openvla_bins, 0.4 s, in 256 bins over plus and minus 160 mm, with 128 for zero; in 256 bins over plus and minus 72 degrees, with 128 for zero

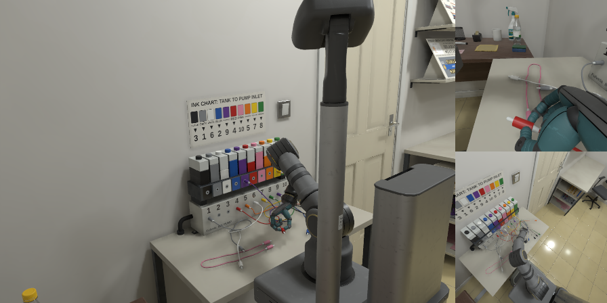R 207 303 1264, 14 90 -41, -99 14 -3, 2, tips 16 28 91, 15 48 92, 5 37 53. Base. Camera 696, -5 -96 -26

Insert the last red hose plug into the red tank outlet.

121 102 149 146 177 136 0 128 128 128 128 128 128 128 128 128 128 128 128
